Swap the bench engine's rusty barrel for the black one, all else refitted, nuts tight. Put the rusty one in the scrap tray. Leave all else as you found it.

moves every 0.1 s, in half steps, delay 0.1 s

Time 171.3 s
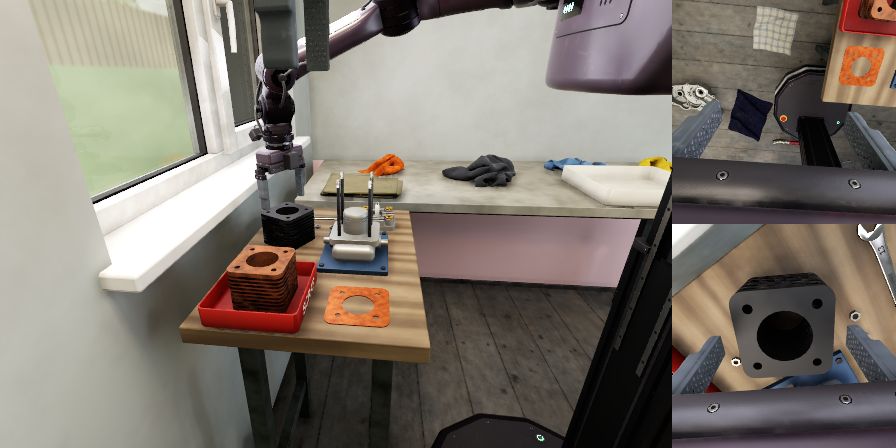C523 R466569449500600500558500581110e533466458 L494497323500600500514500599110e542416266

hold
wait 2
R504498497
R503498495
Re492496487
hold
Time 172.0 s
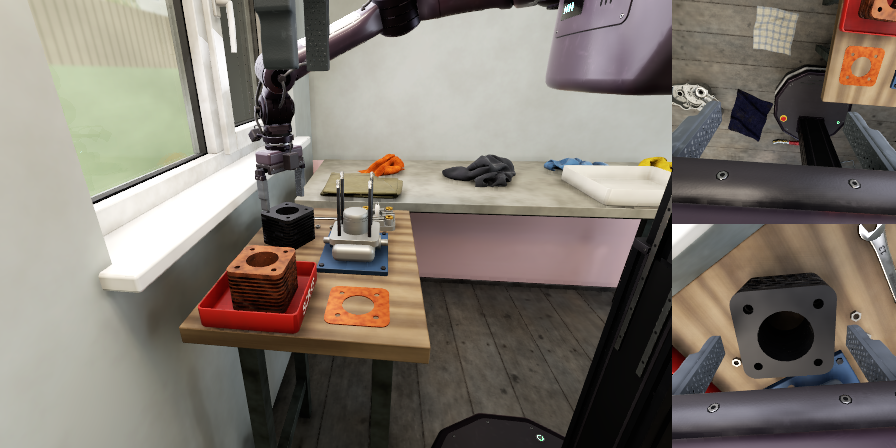C523 R466569449500600500558500581110e533465458 L494497323500600500514500599110e542416266

R502496500
hold
R508504499
R515516495
R515532495
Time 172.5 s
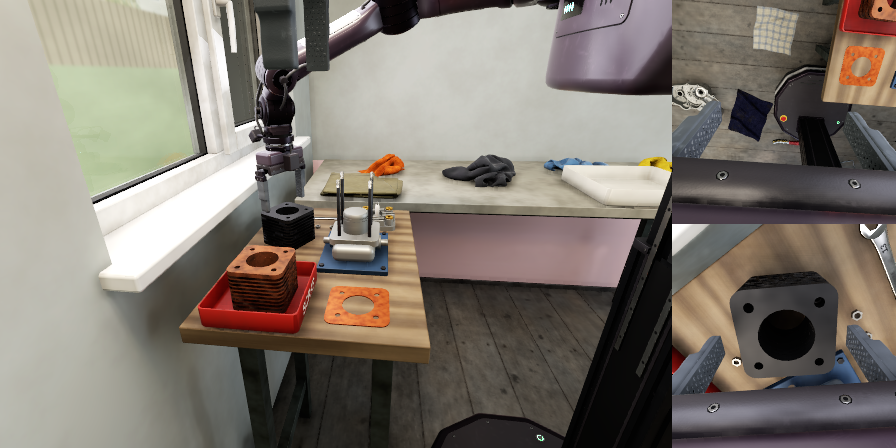C523 R467571448500600500558500581110e533465458 L494497323500600500514500599110e542416266

R508548497
R506552499500502500500
R504538499
R504522501
hold
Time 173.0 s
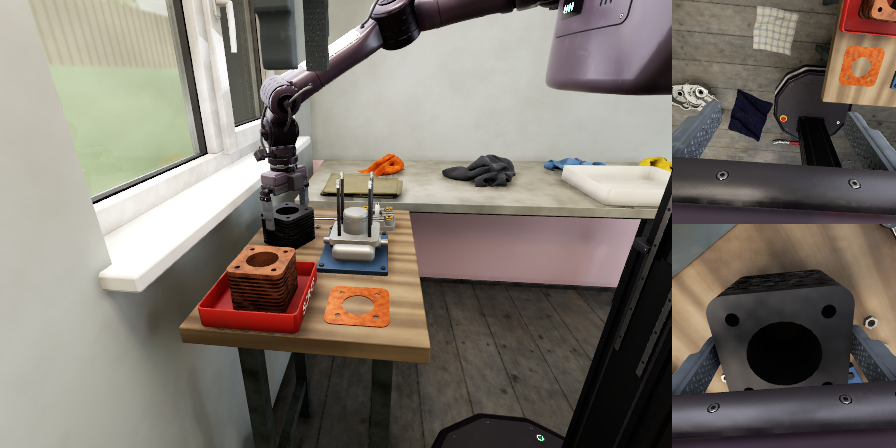C523 R468582448500600500559500581110e532473455 L494497323500600500514500599110e542416266

hold
R504498499500500502460
R502498500500500500460
R502498500500500500460
R504498499
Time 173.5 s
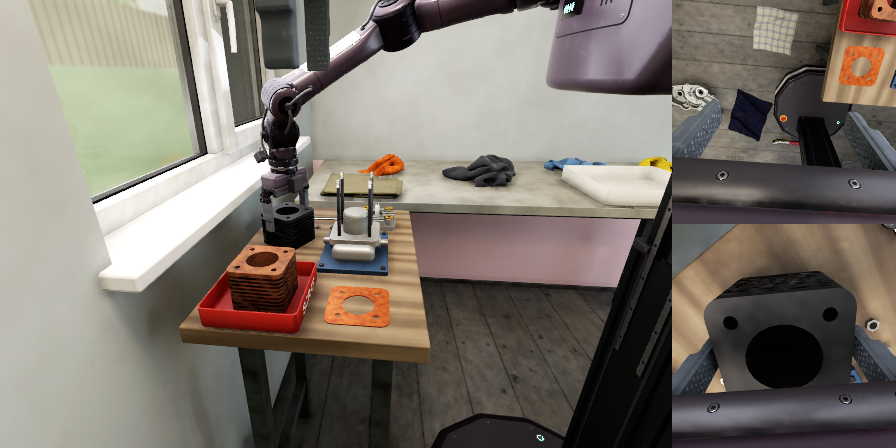C523 R468582448500600500559500581100e532473455 L494497323500600500514500599110e542416266

R504498499500500500460
R504498499500500500490
R504498499500500500490
R504498499500500500490
hold
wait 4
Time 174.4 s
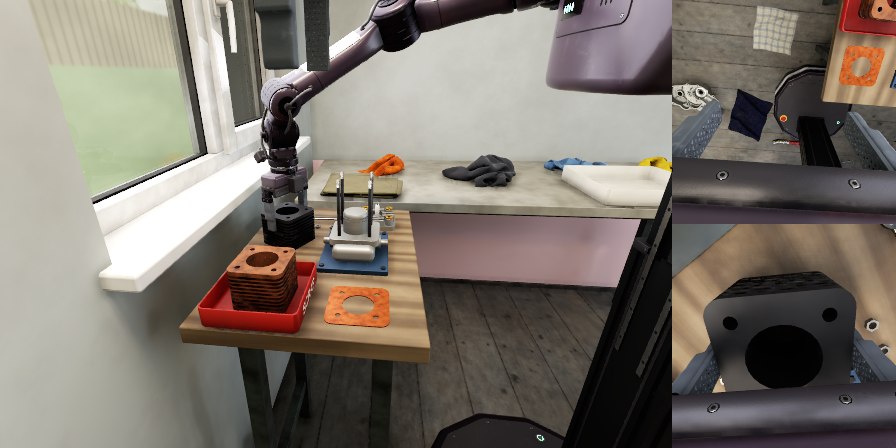C523 R468582448500600500559500581100e532473455 L494497323500600500514500599110e542416266

R504484499
R504468499
R502436500
R502404498498498502500
R509376494
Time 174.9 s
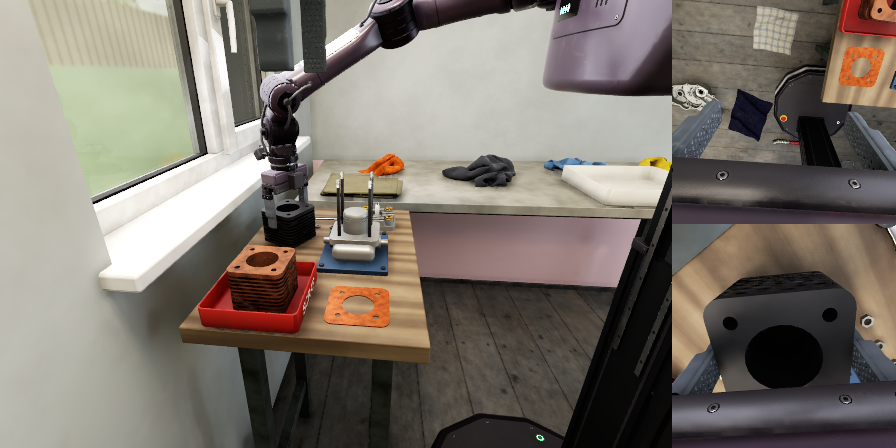C523 R468575448501600500558499581100e534466460 L493497324500600500514500599110e542416266

R517374491500496502500
R520382487500494502500
R528394485500492500500
R536398482500488500500
R545402477500484500500e526450522
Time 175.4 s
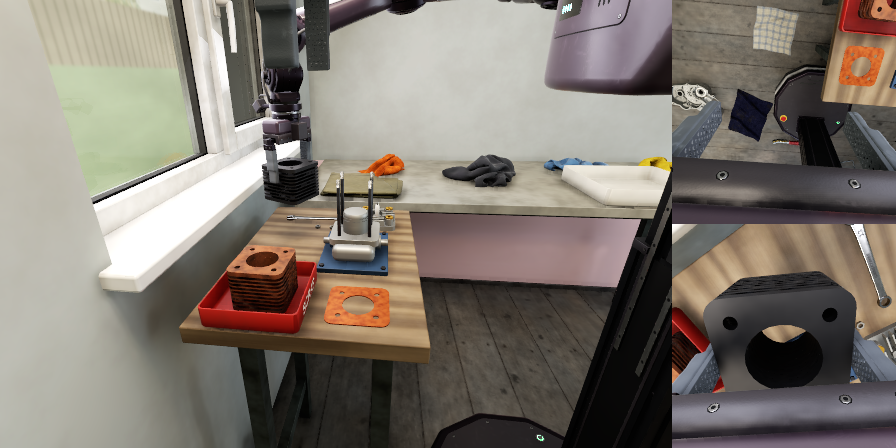C523 R473547446500600500553500585100e541450470 L494497323500600500514500599110e542416266

R558412470500480502500e530446522
R571422464500476502500e533442519
R583440460498474500500e534460521
R586458458498472500500e532478521
R588478456500470500500e527490520
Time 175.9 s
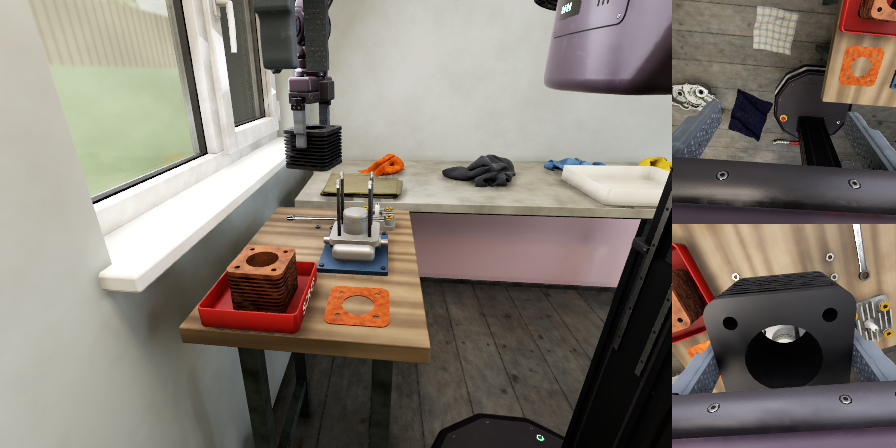C523 R492530437500600500534500594100e552439478 L494497323500600500514500599110e542416266

R584492458500472500500e521498515
R568502467500478498500e509502507
R545504477500484500500e502502502
R522500486e498502498
Re498500498
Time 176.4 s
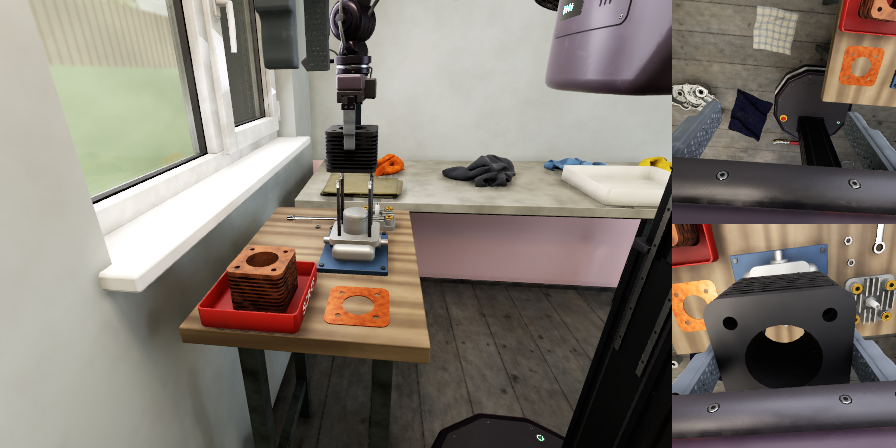C523 R509532429500600500513500599100e556440481 L494497323500600500514500599110e542416266

R502488498
hold
hold
hold
R504488497
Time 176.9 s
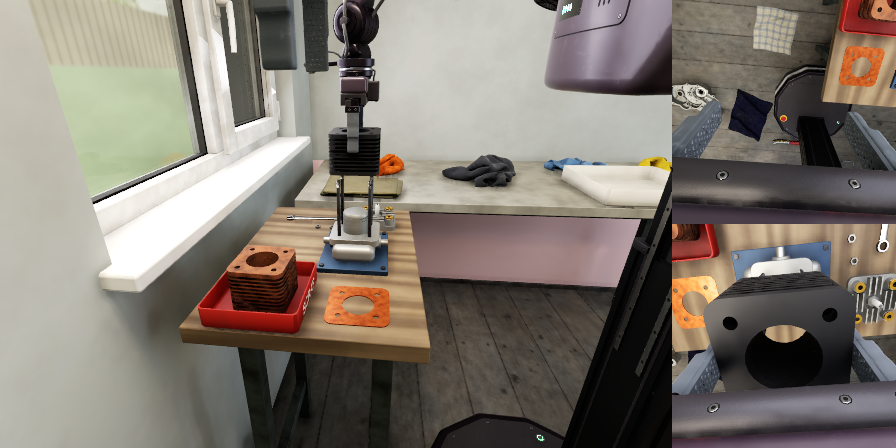C523 R509532428500600500514500599100e556440481 L494497323500600500514500599110e542416266

hold
hold
R502498498500498500500
R504508497
R504512497
R504510497
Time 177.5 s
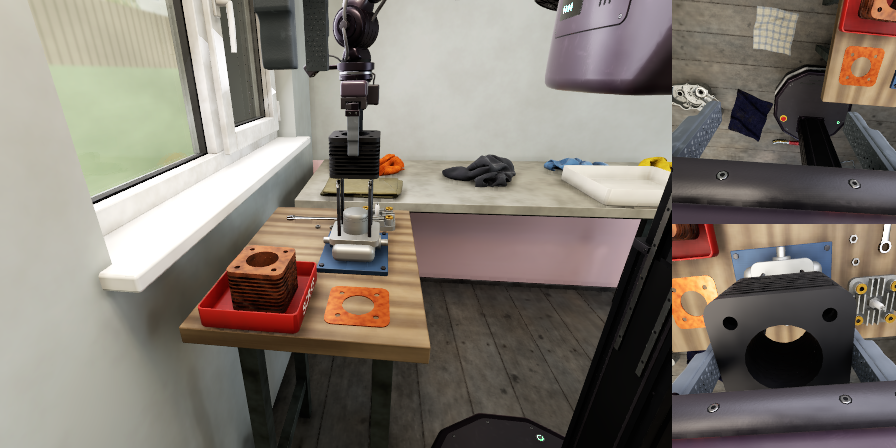C523 R509536428500600500513500599100e555441481 L494497323500600500514500599110e542416266

R504500497
R504490497
hold
hold
R504508497e491506493
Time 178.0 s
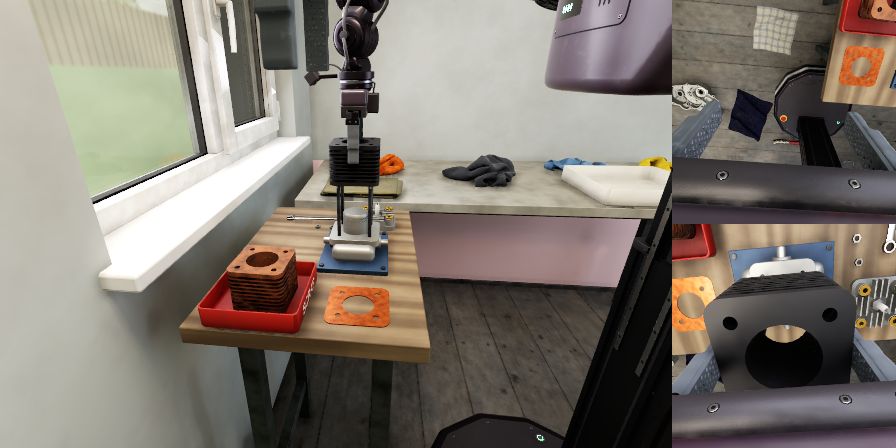C523 R509537428500600500513500599100e554442481 L494497323500600500514500599110e542416266

R502528498e484510488
R502540498e484516490
R502540500e484522490
R504542499e484522490
R504540497e484518490
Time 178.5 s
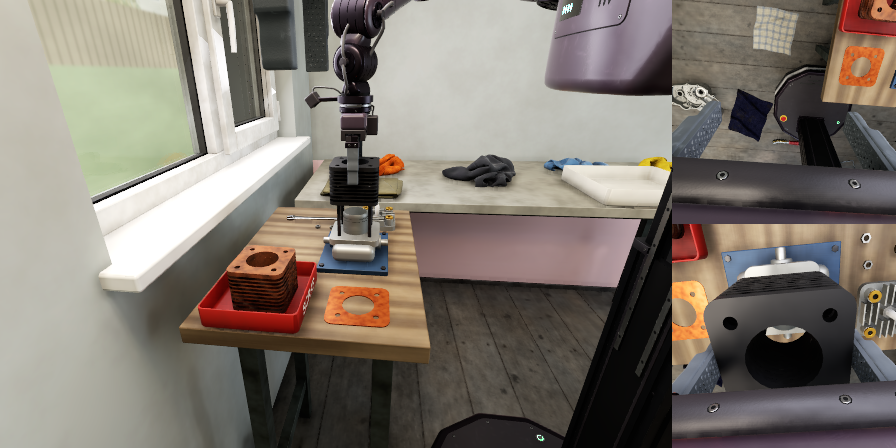C523 R509551428500600500513500599100e551448479 L493497324500600500514500599110e542416266

R504540497e487520492
R504540499e487522492
R504536497e486520490
R502526498e489514492
R504516497e491512491
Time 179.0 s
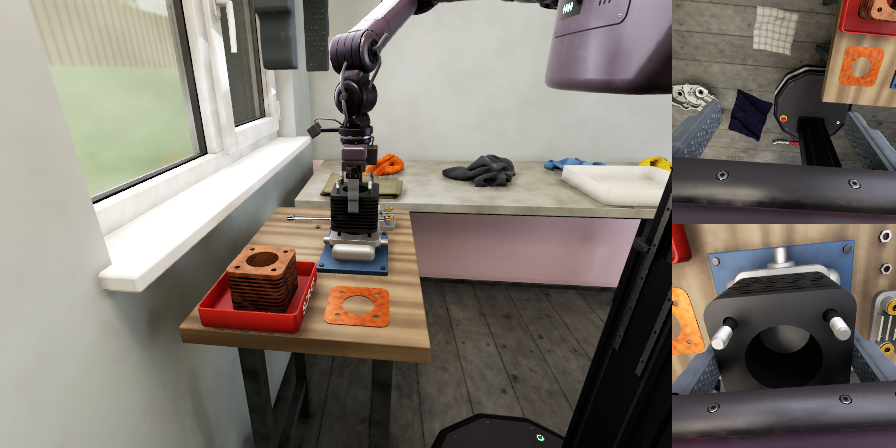C523 R509565428500600500513500599100e547454477 L493497324500600500514500599110e542416266

R504506497e493504493
R504496497
hold
hold
hold
R502500500500500500510
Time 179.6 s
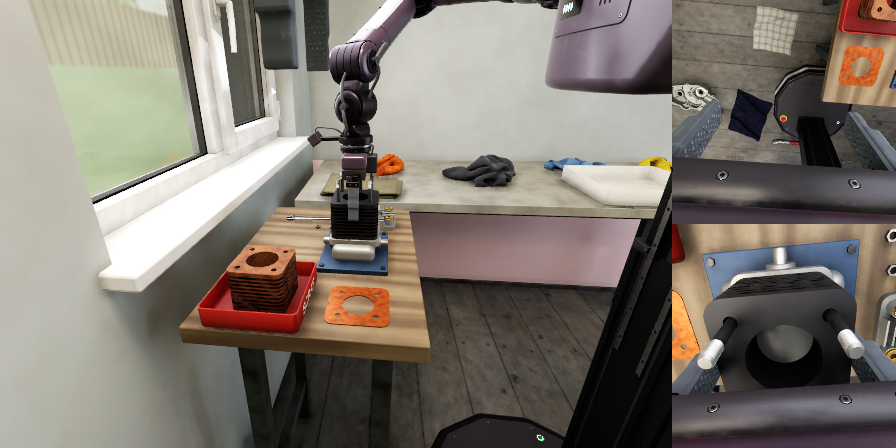C523 R509567428500600500513500599100e547455477 L494497323500600500514500599110e542416266

hold
hold
hold
hold
hold
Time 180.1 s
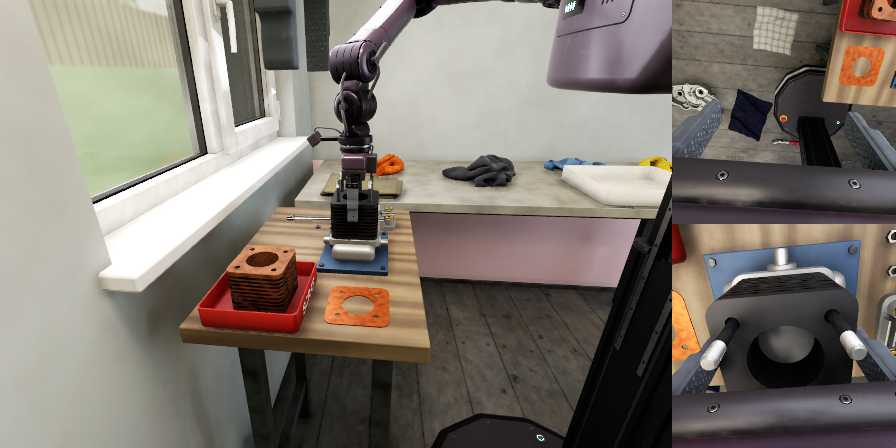C523 R508567428500600500513500599110e546455476 L494497323500600500514500599110e541416267

R506488499
R506470499
R502454500500500500460
R502444500500500500460
R502442488500500500460
